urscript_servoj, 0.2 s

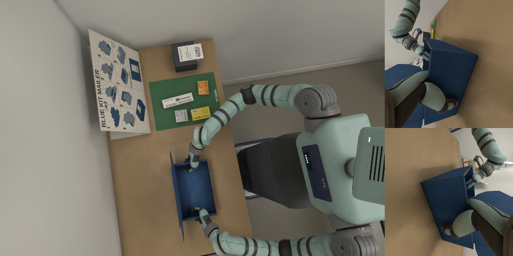R joints 28 29 -26 96 72 -68 -49, 519 -117 27, 55 -1 -84, 2 100 -1, 6, tips 12 34 103, 18 52 104, 4 53 104. L joints 24 18 -14 95 70 -79 -58, 521 119 26, 57 0 -82, 1 100 1, 5, tips 12 -28 104, 17 -46 104, 3 -46 105. Torso joints 313. Base. Camera 516 -93 1209, -5 -15 -99, -98 18 2
servoj([0.4966, 0.5083, -0.4604, 1.6741, 1.2552, -1.1868, -0.8635]) # right
rq_move(237) # right
set_thumb([0.012, 0.034, 0.103]) # right
set_index([0.018, 0.052, 0.104]) # right
set_middle([0.004, 0.053, 0.104]) # right
servoj([0.4256, 0.3160, -0.2493, 1.6601, 1.2236, -1.3784, -1.0040]) # left
rq_move(239) # left
set_thumb([0.012, -0.028, 0.104]) # left
set_index([0.017, -0.046, 0.104]) # left
set_middle([0.003, -0.046, 0.105]) # left
set_torso([0.313])
set_base([0.000, 0.000, 0.0000])

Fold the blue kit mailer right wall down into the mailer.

servoj([0.5014, 0.5028, -0.4622, 1.6578, 1.2544, -1.1768, -0.8773]) # right
rq_move(255) # right
set_thumb([0.013, 0.044, 0.100]) # right
set_index([0.017, 0.047, 0.103]) # right
set_middle([0.004, 0.051, 0.104]) # right
servoj([0.4247, 0.3110, -0.2491, 1.6520, 1.2152, -1.3650, -1.0119]) # left
rq_move(255) # left
set_thumb([0.013, -0.041, 0.100]) # left
set_index([0.017, -0.040, 0.102]) # left
set_middle([0.004, -0.043, 0.103]) # left
set_base([0.000, 0.000, 0.0001])
